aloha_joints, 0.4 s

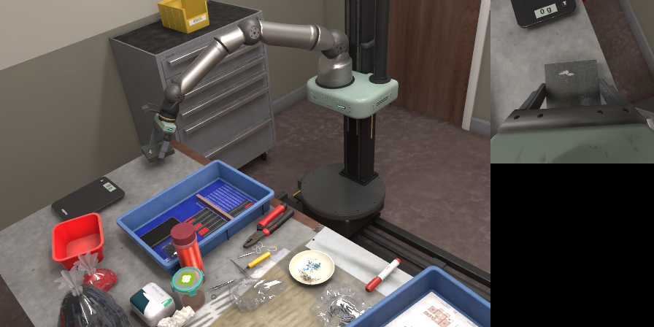R joints 21 63 11 56 -15 31 6, 813 -221 66, 49 -13 -86, -25 -97 1, 100. Torso joints 452. Base. Camera 1470 1203 1001, -49 -66 -57, -74 66 -13
[0.366, 1.094, 0.187, 0.978, -0.259, 0.548, 0.109, 0.91, 0.452, 0.000, 0.000, 0.000]

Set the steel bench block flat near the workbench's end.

[0.480, 1.204, 0.375, 0.855, -0.259, 0.602, -0.234, 0.78, 0.453, 0.000, 0.000, 0.000]
